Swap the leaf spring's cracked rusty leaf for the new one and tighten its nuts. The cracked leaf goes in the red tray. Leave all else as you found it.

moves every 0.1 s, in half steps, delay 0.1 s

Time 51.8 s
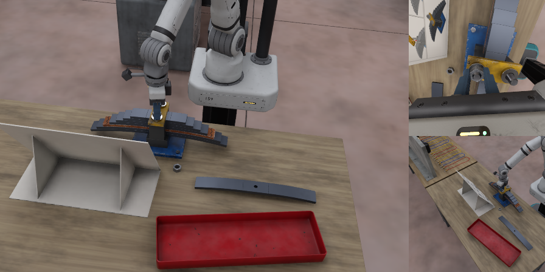C543 R475733523500600499477501597024e515618585

R502498501503412499500
R502498501503440499510
R502498501503468499500
hold
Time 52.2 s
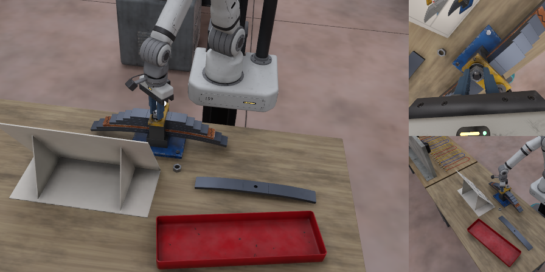C543 R475733523500600499429501571024e515618585

hold
R500500500500508500500
R500500500500548500500
R500500500500590500500
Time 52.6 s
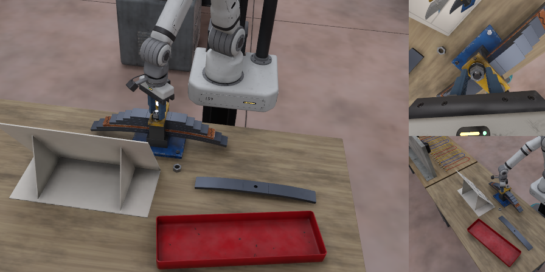C543 R475733523500600500431500572034e515618585

R500500500499614502500
R500500500499620502500
R500500500500620500500
R500500500500620500500
